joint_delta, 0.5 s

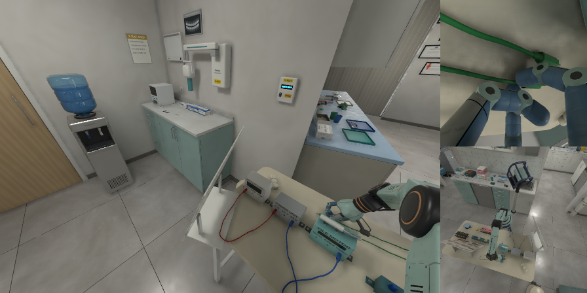R joints 36 48 73 35 62 -121, 519 -264 860, 18 40 -90, 38 81 44, 17, tips 0 28 102, 10 6 133, -9 5 131. Torso joints 250. Base. Camera 63 217 1521, 85 7 -52, 8 -100 0

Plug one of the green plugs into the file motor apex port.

R500500501500499500483t500500497i488493491m506497495
